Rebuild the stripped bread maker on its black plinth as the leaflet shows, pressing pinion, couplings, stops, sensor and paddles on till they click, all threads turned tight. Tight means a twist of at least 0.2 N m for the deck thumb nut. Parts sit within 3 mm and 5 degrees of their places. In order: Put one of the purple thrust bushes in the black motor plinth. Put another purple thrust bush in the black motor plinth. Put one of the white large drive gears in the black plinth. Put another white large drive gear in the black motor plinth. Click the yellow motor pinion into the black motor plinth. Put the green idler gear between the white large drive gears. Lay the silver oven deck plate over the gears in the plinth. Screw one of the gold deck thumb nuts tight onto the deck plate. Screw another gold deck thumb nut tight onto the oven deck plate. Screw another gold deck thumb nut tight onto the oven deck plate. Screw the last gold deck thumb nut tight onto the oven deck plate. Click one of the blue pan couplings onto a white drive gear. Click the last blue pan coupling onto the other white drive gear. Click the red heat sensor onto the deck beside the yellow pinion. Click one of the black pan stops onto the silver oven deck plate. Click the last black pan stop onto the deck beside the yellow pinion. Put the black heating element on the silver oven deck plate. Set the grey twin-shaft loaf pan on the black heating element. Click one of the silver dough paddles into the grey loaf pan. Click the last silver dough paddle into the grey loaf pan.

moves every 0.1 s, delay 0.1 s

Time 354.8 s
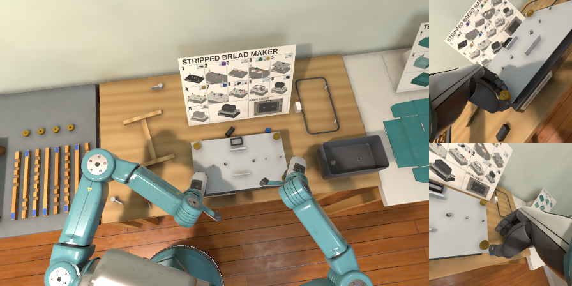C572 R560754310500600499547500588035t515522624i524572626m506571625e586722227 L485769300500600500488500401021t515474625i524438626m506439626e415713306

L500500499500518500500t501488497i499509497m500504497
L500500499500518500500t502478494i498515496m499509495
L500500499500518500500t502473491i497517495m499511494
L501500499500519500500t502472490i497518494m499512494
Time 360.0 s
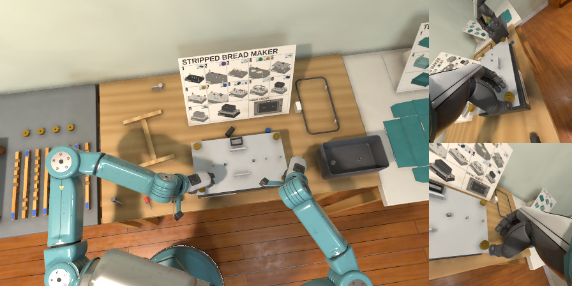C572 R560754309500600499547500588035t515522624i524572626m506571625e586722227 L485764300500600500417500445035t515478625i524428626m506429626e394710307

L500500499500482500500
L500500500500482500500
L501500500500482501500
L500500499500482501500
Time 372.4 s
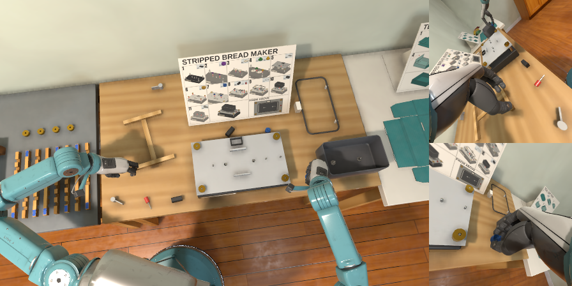C572 R575757310500600500544500590014t515531624i524559625m506560625e588724220 L419759311500600500403500475035t515478624i524428625m506428625e333719271

R452499517500515500500t501518495i498490497m500493497e486497542
R450506518500516500500t502519493i498489496m500492496e481498546
R449507518500516500500t502520493m500491496e476499548
R449508518500515500500e471500549
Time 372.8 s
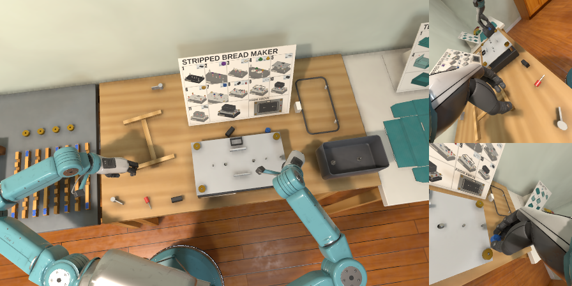C572 R555758318500600500563500578014t515531624i524559626m506560625e581723239 L419759311500600500403500475035t515478624i524428625m506428625e333719271

R451507517500515500500
R454507516500514500500
R463508513500512500500
R476510508500508500500
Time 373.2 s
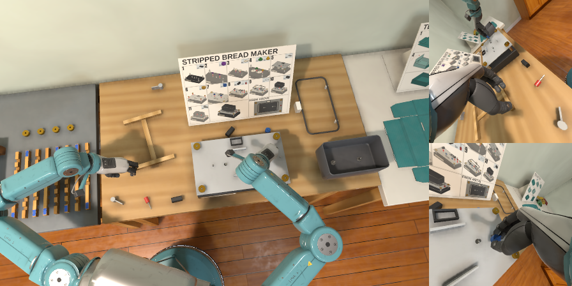C572 R536761324500600500577500563014t515531624i524559626m506559625e567724256 L418759311500600500403500475035t515478624i524428625m506428625e333720272

R488508504
R496504501
R499501500
hold
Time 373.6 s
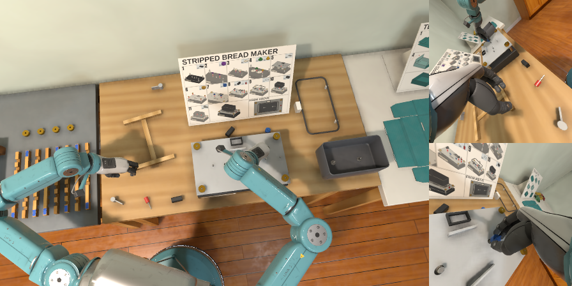C572 R533764325500600500579500561014t515531624i524559626m506559625e564725259 L419759311500600500403500475035t515478624i524428625m506428625e333720272

hold
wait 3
R501501501500501500500
R502502501500503500500
R502504501500503500500
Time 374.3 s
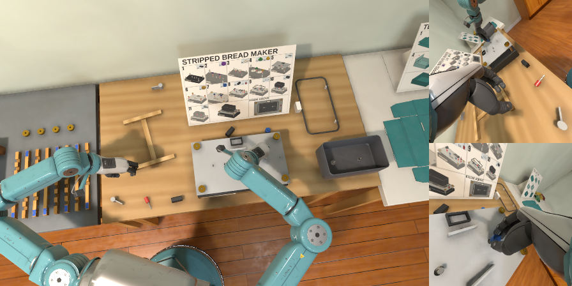C572 R533764326500600500580500560014t515531624i524559626m506559625e564725259 L419759311500600500403500475035t515478624i524428625m506428625e333720272

R501505501
R501505501
R500505500
R500506500
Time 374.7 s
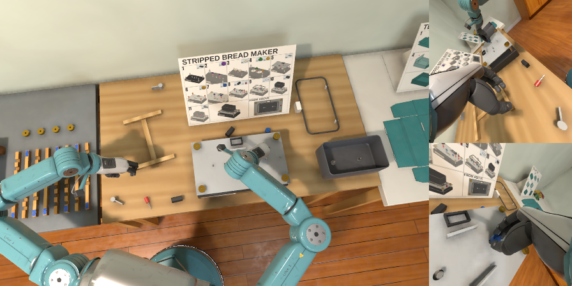C572 R533766326500600500581500559013t515531624i524559626m506560625e564727259 L419759311500600500403500475035t515478624i524428625m506428625e333720272

R500507500
R500507500
hold
hold
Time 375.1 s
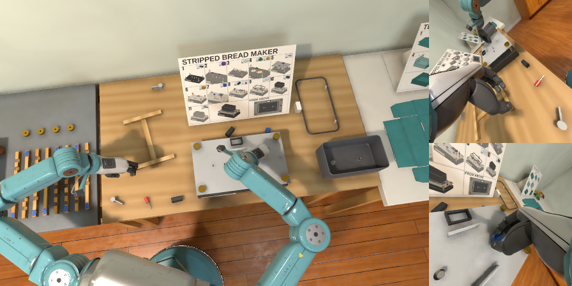C572 R533767326500600500581500559013t515532624i524559625m506559625e564727259 L418759311500600500403500475035t515478624i524428625m506428625e333720272

R501502500t503521493i498488496m499491496
Rt503522492i498487495m499490495
R500502500t503523492
R500504500
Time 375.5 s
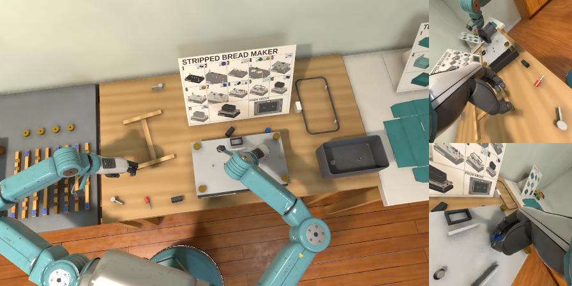C572 R533767326500600500581500559012t515532624i524558625m505559624e564727259 L418759311500600500403500475035t515478624i524428625m506428625e333720272

R500506500
R500508500
R500509500
R500510500
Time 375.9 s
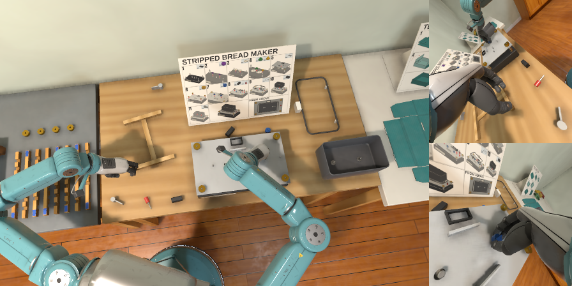C572 R533768326500600500581500559011t514532624i524558625m505558624e564728259 L418759311500600500403500475035t515478624i524428625m506428625e333720272

R500512499
R500513499e500502499
R500514499
R500515499
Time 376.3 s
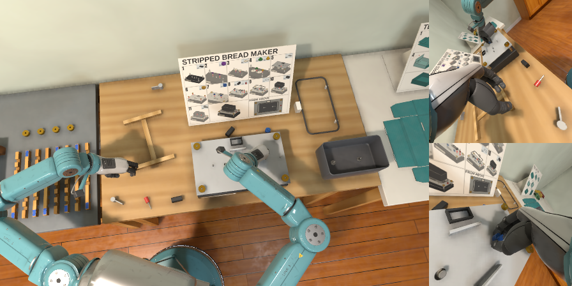C572 R533769326500600501581499559011t514532624i524557625m505558623e564728259 L418759310500600500403500475035t515478624i524428625m506428625e333719271

R500516500
R501501501500500500500
R501501501
hold
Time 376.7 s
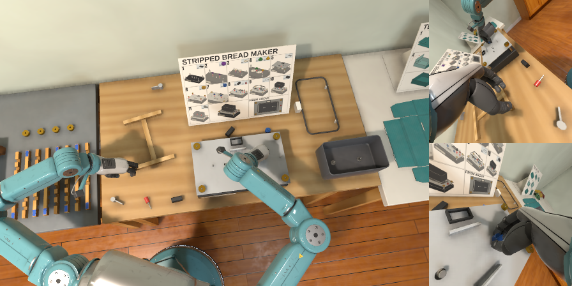C572 R533769326499600501581500559011t514531624i524557625m505558623e564728259 L419760311500600500403500475035t515478624i524428625m506428625e333720271

Ri497491497
hold
hold
R500502501t502513496i499494498m500495498
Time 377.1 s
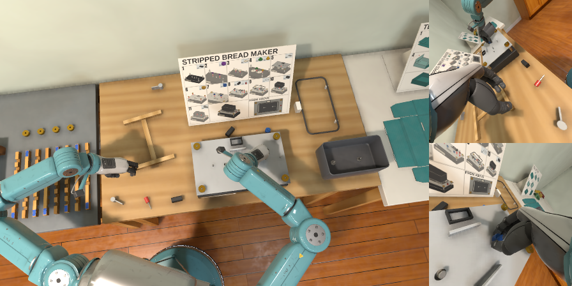C572 R533769326500600502581499559012t514531624i524558625m505558624e564728259 L418759311500600500403500475035t515478624i524428625m506428625e333719271

R501501501t500501500i500499500m500499500
Rt500499500i500501500m500501500
Rt500499500i500502500m500502500
R500501500t500499500i500502500m500503500
Rt500499500i500503500m500503500
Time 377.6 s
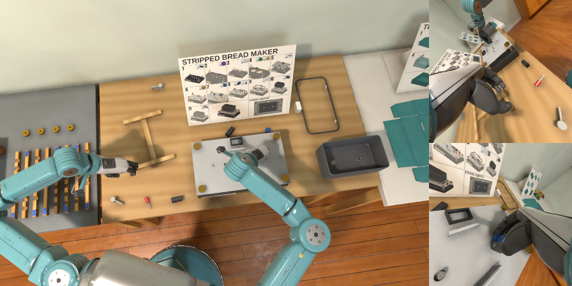C572 R533769326500600501581499559017t514528624i524560625m505560624e564728259 L419759311500600500403500475035t515478624i524428625m506428625e333719271

Rt501495500i500508500m500507501
Rm501506501
Rt501497500m501505501
Rt501500500
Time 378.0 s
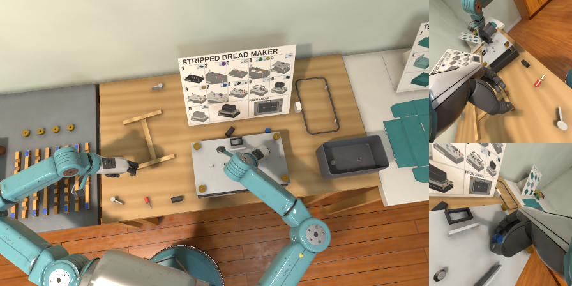C572 R533769326500600501581499559028t515524624i524567625m506567625e564728259 L419759311500600500403500475035t515478624i524428625m506428625e333719271

R500498500499500500500i500501500
R500497500
R500495499499500500500m501501500
R500495499
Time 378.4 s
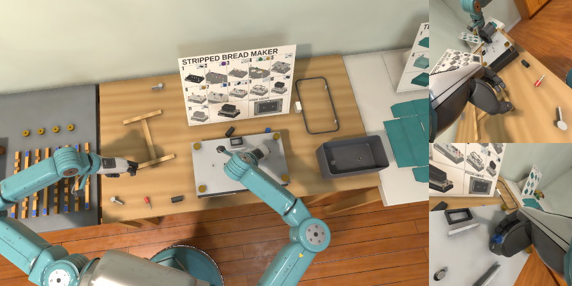C572 R533768326500600500581500559028t515525624i524568625m506568625e564727259 L419759311500600500403500475035t515478624i524428625m506428625e333719271

hold
R500499500
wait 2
Rt500505500i500496500m500496500
Ri500495500
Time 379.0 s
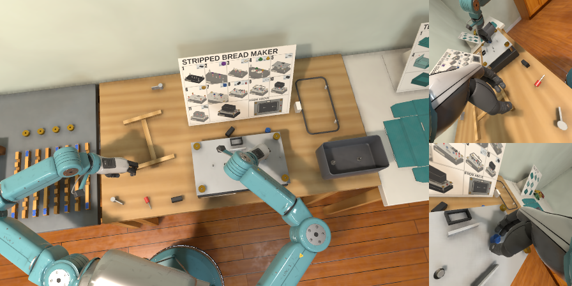C572 R533767326500600500581500559028t515525624i524568625m507568625e564727259 L419759311500600500403500475035t515478624i524428625m506428625e333719271

Rt500505500i500495500m500496500
Rt500504500i500495500m500495500
Rt500499500i500495500
Ri500495500m500495500
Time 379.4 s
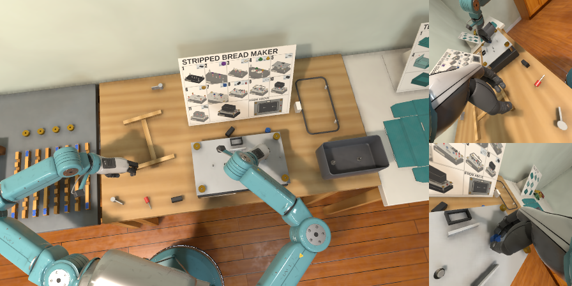C572 R533767325500600500581500559018t515529625i524562626m507563625e564727259 L419759311500600500403500475035t515478624i524428625m506428625e333719271

Rt500503499i500499500m500499500
Rt501515496i499496498m499496498
Rt502524492i498492496m499493496
Rt503526491i498488495m499490495
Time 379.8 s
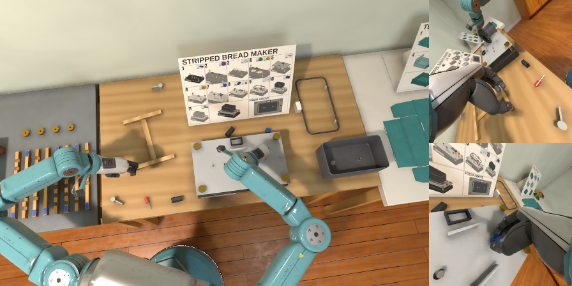C572 R533767326500600500581500559015t515531624i524560625m506561625e564727259 L419759311500600500403500475035t515478624i524428625m506428625e333719271

hold
Rt502523492
hold
hold
R501500500500501500500t503525490i497488495m500490495
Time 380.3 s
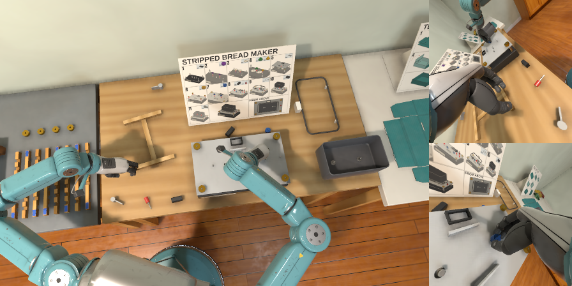C572 R533767325500600500581500559013t515532624i525560625m506560624e564727259 L419759311500600500403500475035t515478624i524428625m506428625e333719271

R501500500500504500500e498495502
R501500500500507499500i497487495e495492504
R500500501500508499500t504525490
R500501501500506500500e495494504
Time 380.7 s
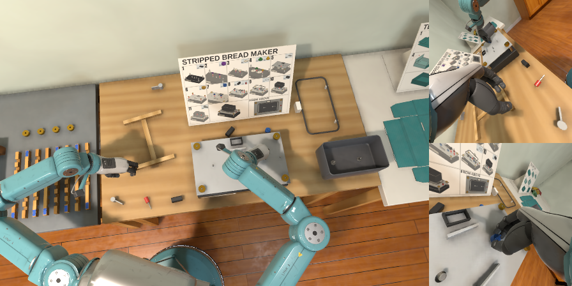C572 R533767325500600500586500552013t515532624i525560625m506560624e562725260 L418759311500600500403500475035t515478624i524428625m506428625e333719271

R501503500500503500500
R501505500e499495501
R500507500e500495500
R500507500e500496500
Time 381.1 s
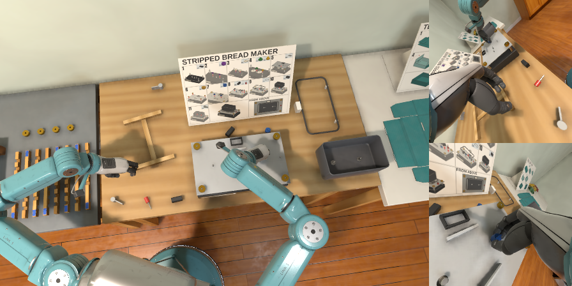C572 R533768325500600500587500549012t515533624i525559625m506560624e562722261 L418759311500600500403500475035t515478624i524428625m506428625e333719271

R500509500
R500510500
R500512500
R500513500
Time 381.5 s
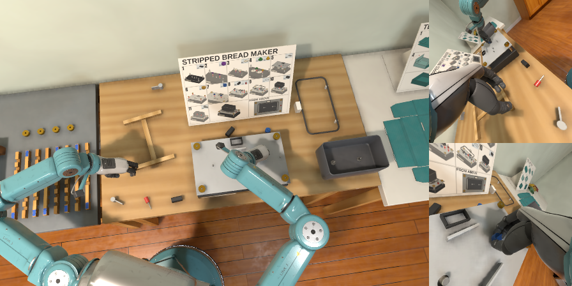C572 R533769325500600501587499549011t515533623i525559624m506560624e562722260 L418759311500600500403500475035t515478624i524428625m506428625e333719271

R500514500
R500514500
R500516500
R501501502500500500500
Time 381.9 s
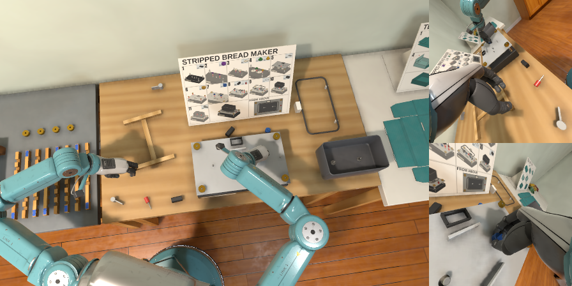C572 R533769325500600501587499549011t514534623i525559624m506560624e562723260 L418759310500600500403500475035t515478624i524428625m506428625e333719271

hold
hold
R500502501i497490497
hold
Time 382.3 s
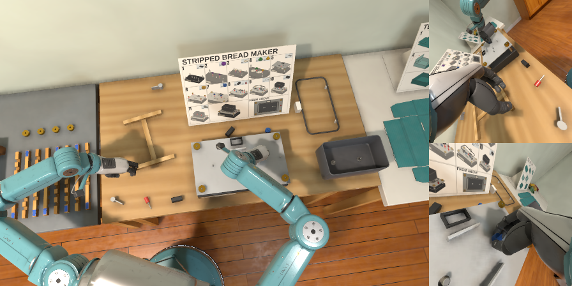C572 R533769325500600501587499549011t514533623i525559625m506560624e562723260 L418759311500600500403500475035t515478624i524428625m506428625e333719271

hold
Rt504523491
R500501501t502512496i499495498m500495498
R500500501t500499500i501500500m500501500
Ri500501500
Rt500499500i500502500m500502500
Rt500499500i499503500m500502500
Rt501498500i500504500m500503500
Rt501495500i500506500m500507500
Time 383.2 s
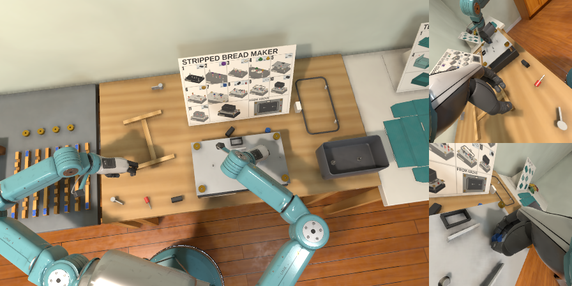C572 R533769326500600501587499549019t514530624i525563625m506563624e562723260 L419759311500600500403500475035t515478624i524428625m506428625e333719271

Ri499505500
Rm500503501
R500496500t501496501i499505501m500503501
R500489500
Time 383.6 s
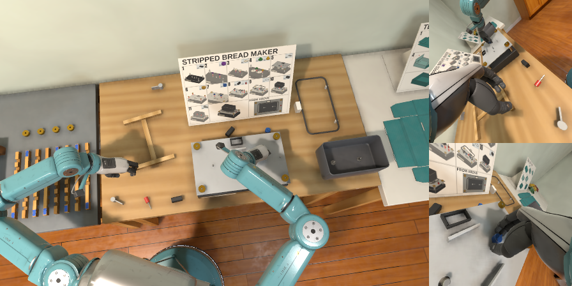C572 R533769326500600501587499549029t515525624i524568625m506569625e562723260 L419759311500600500403500475035t515478624i524428625m506428625e333719271

R504482508500498500500i500503500
R510479520499494500500t500499500m500501500
R515482533499490500500
R519492542500487500500e493493504
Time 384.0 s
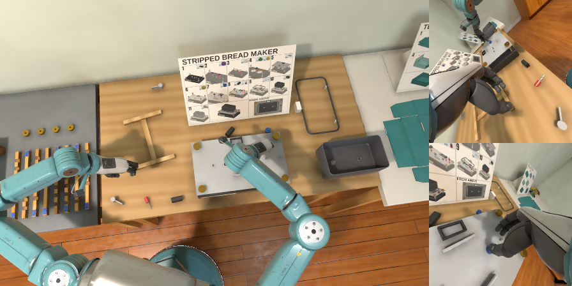C572 R537761333500600500583500556034t515522624i524571625m506571625e561719261 L419759311500600500403500475035t515478624i524428625m506428625e333719271

R521498547501485500500
R523500549501485500500
R521506548500485500500
R520516545500486500500
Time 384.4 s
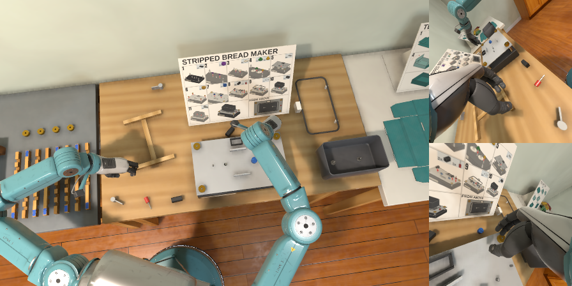C572 R546761353499600499569501572034t515522624i524571625m506571625e554719266 L419759311500600500403500475035t515478624i524428625m506428625e333719271

R516527535501489500500
R510538520502494499500
R504539509501497499500
R501531503
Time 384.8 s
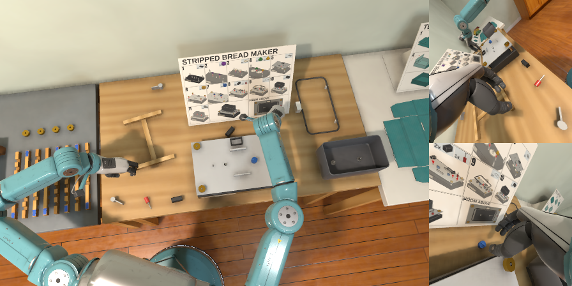C572 R551775363500600499561501579034t515522624i524571625m506571625e545726271 L419759311500600500403500475035t515478624i524428625m506428625e333719271

R500518502
R500508500
hold
hold
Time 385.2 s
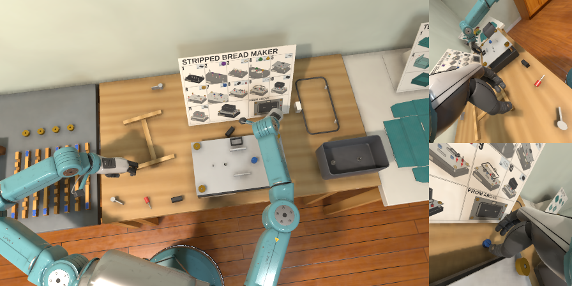C572 R551779363500600499561500579034t515522624i524571625m506571625e545728271 L419759311500600500403500475035t515478624i524428625m506428625e333719271

hold
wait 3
R501508500500502500500
R501516501501504500500
R501522500501504500500
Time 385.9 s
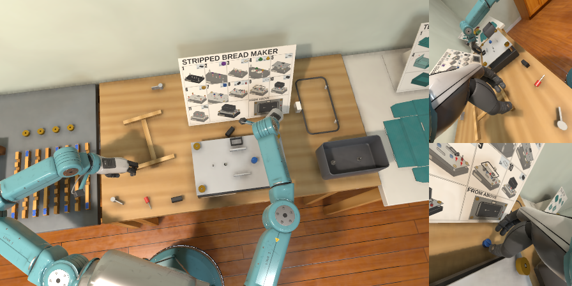C572 R551781363500600499562500578034t515522624i524571625m506571625e544730271 L419759311500600500403500475035t515478624i524428625m506428625e333719271

R501523500
R501519500500501500500
R500512500500501500500
hold
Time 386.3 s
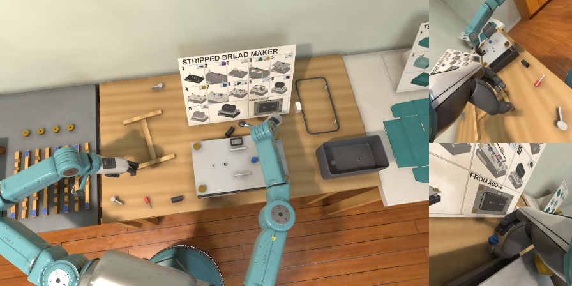C572 R551790363500600500565500576034t515522624i524571625m506571625e542734271 L419759311500600500403500475035t515478624i524428625m506428625e333719271

hold
hold
Rt500505500i500495500m500495500
hold
Rt500505500i500495500m500495500
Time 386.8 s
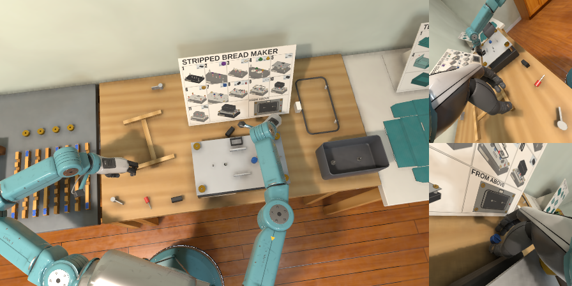C572 R551791363500600500565500576030t515524624i524569625m506569625e542734271 L419759311500600500403500475035t515478624i524428625m506428625e333719271

Rt500505500i500495500m500495500
Rt500504500i500495500m500495500
Rt500504500i500495500m500495500
Rt500504500i500495500m500495500
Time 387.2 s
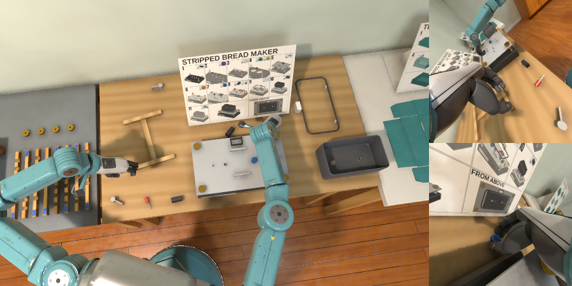C572 R551790363500600500565500576018t515530625i524563625m506563625e542734271 L419759311500600500403500475035t515478624i524428625m506428625e333719271

Rt500501500i500499500m500499500
Rt501508497i499497498m500497498
Rt501517494i498493497m500494496
Rt502522492i498490496m499491495
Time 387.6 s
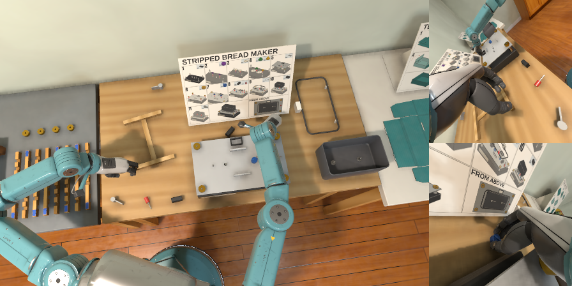C572 R551790363500600500565500576015t515531624i524562625m506561625e542734271 L419759311500600500403500475035t515478624i524428625m506428625e333719271

Rt502520494
R500496500t502519494m500492497
R500488500i498489497e504490500
R500474501
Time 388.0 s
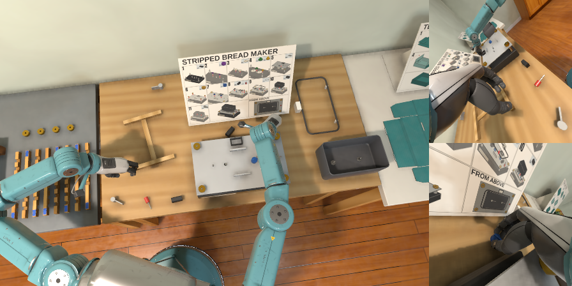C572 R551789363500600500565500576013t516533624i524562625m506560624e543732271 L419759311500600500403500475035t515478624i524428625m506428625e333719271

R500460500
R499451500
R500446499
R494448494500497500500
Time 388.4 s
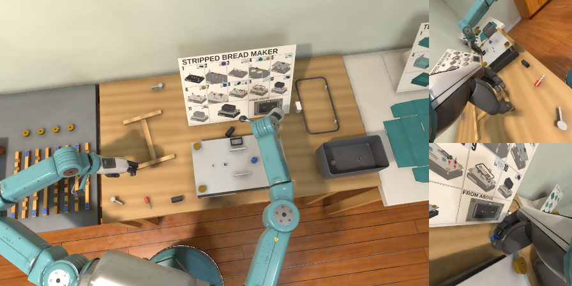C572 R551772363500600500565500576014t516533624i524562626m507560625e545723271 L419759311500600500403500475035t515478624i524428625m506428625e333719271

R485455485500491500500
R476470477500486500500e530485484
R470489471499483500500e532493480
R466502467499481500500
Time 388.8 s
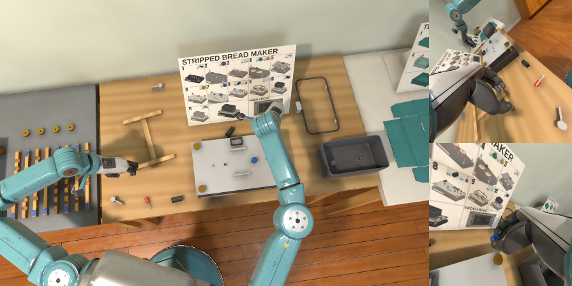C572 R544756356500600501553499584014t516533624i524562626m507560625e556717265 L419759311500600500403500475035t515478624i524428625m506428625e333719271

R465507466499481500500
R464507466499481501500
R464507466499480501500
R464507466499480501500
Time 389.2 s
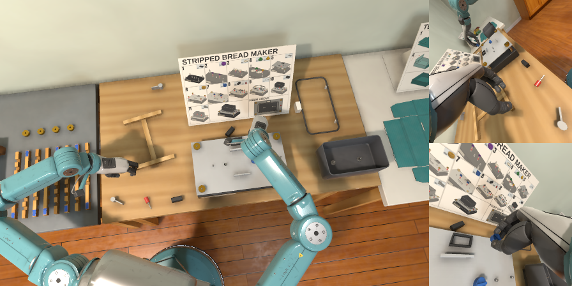C572 R529758342501600501528499596014t516533624i524562626m507560625e565719258 L419759311500600500403500475035t515478624i524428625m506428625e333719271

R465507466499480501500e511502490
R465508467499481501500e508501492
R466507468499481501500
R472508474499484500500
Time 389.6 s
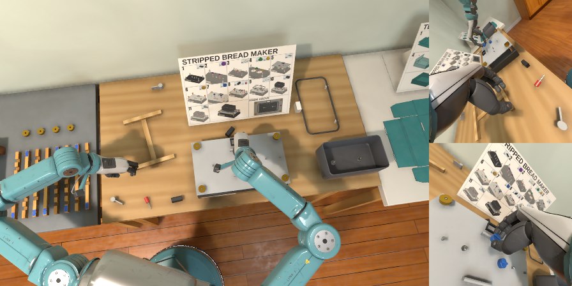C572 R514760328500600501501499600014t516533624i524562626m507560625e569720254 L419759311500600500403500475035t515478624i524428625m506428625e333719271

R482509483499490500500
R491508491499495501500
R497505497t501518494
hold
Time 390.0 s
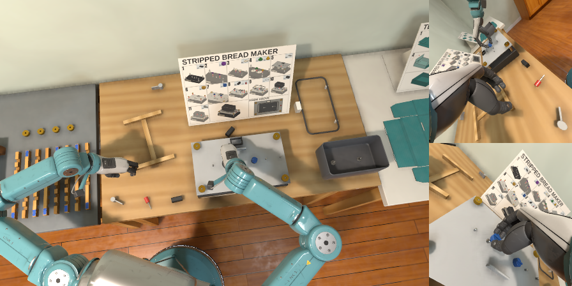C572 R508763322500600500487500599014t516533624i524562626m507560625e569722254 L419759311500600500403500475035t515478624i524428625m506428625e333719271

R500500500500500500500
hold
hold
hold
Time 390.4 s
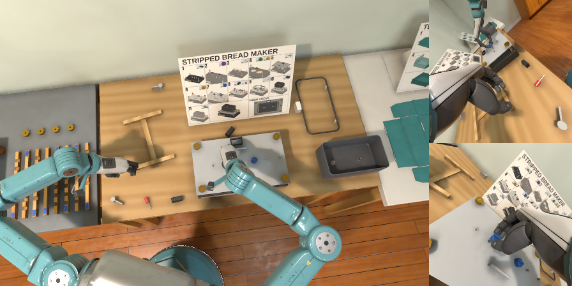C572 R508764322500600500487500599014t515533624i524562626m507560625e569722254 L419759311500600500403500475035t515478624i524428625m506428625e333719271

hold
R500501500500498500500
R499502501500495500500
R499503501500494500500
R500504500
R500505500
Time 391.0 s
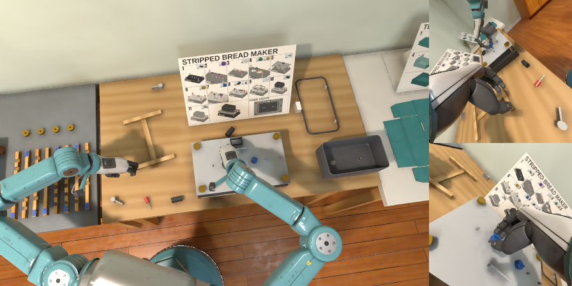C572 R507764322500600500481500598014t515533624i524562626m507560625e570723253 L419759311500600500403500475035t515478624i524428625m506428625e333719271

R500506500
R500505500
R500505500
R500506500
